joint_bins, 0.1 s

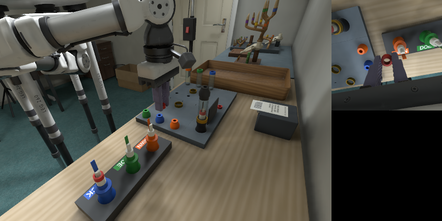R joints 57 105 -77 101 -72 100 -134, 718 -28 171, -1 1 -100, 3 -100 -1, 20. Torso joints 543. Camera 947 -325 387, -50 68 -54, 82 57 -4

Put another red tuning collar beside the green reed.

138 126 130 127 127 130 118 32 128
